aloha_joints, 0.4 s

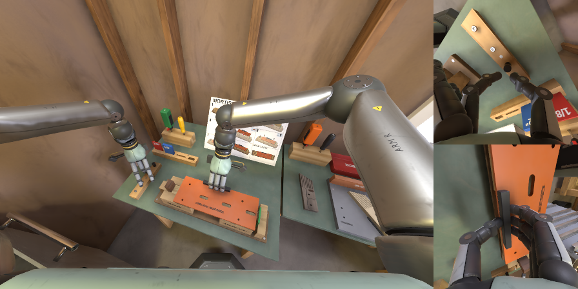R joints 100 13 -113 97 -65 28 12, 419 -2 963, -35 9 -93, -89 27 36, 9, tips 0 -14 144, 23 13 147, 0 13 147, -23 12 147. L joints 104 52 -123 95 -69 11 -21, 520 351 937, -6 -4 -100, 89 46 -7, 13, tips 0 16 145, 23 -102 129, 0 -15 146, -23 -96 134. Torso joints 796. Base. Camera 136 3 1522, 68 1 -74, 1 -100 0
[1.814, 0.903, -2.142, 1.656, -1.201, 0.185, -0.366, 0.10, 0.000, 0.016, 0.145, 0.023, -0.102, 0.129, 0.000, -0.015, 0.146, -0.023, -0.096, 0.134, 1.744, 0.220, -1.971, 1.692, -1.127, 0.483, 0.207, 0.07, 0.000, -0.014, 0.144, 0.023, 0.013, 0.147, 0.000, 0.013, 0.147, -0.023, 0.012, 0.147, 0.796, 0.000, 0.000, 0.000]

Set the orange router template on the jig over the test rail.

[1.814, 0.903, -2.142, 1.656, -1.200, 0.185, -0.366, 0.11, 0.000, 0.016, 0.145, 0.023, -0.103, 0.129, 0.000, -0.014, 0.146, -0.023, -0.101, 0.130, 1.735, 0.224, -1.977, 1.691, -1.123, 0.478, 0.199, 0.00, 0.000, 0.009, 0.133, 0.023, -0.002, 0.140, 0.000, -0.003, 0.140, -0.023, -0.005, 0.139, 0.796, 0.000, 0.000, 0.000]
